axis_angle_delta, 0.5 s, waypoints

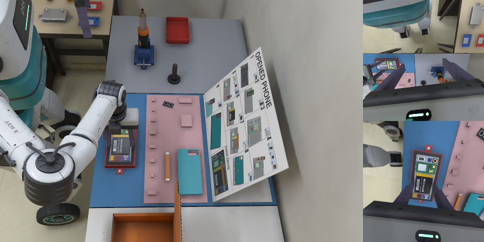R 352 -233 46, 0 0 -100, 99 -14 0, 62. L 292 90 285, 0 0 -100, 0 100 0, 128. Base. Camera 398 -757 981, 15 52 -84, 98 -17 7

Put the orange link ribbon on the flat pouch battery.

right position: 12.6 -8.2 0.2; rotation: -0.89 -0.33 0.30 0.1
left position: 0.0 0.0 0.0
base: 0.0 0.0 0.0
